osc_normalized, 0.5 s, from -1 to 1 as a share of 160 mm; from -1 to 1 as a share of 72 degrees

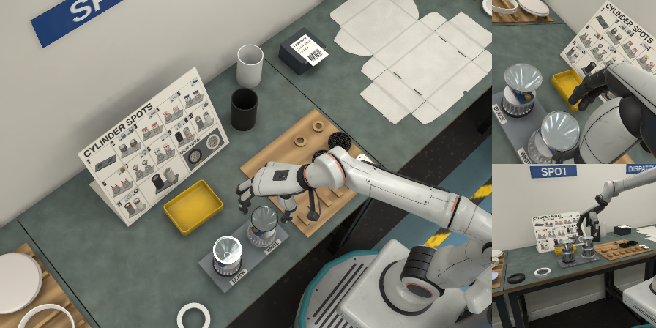R 493 184 165, -5 14 -99, 93 38 0, 89, tips 21 12 177, 34 122 178, 9 122 178, -14 57 93, -30 55 84. Base. Camera 214 678 1566, 26 -36 -89, -76 -65 4

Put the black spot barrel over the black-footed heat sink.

[0.430, -0.373, 0.053, -0.030, -0.010, 0.010, -0.50, 0.000, -0.011, 0.000, 0.000, 0.015, 0.000, 0.000, 0.012, -0.002, 0.001, -0.001, 0.007, 0.000, 0.000, 0.000, 0.000, 0.000, 0.000]
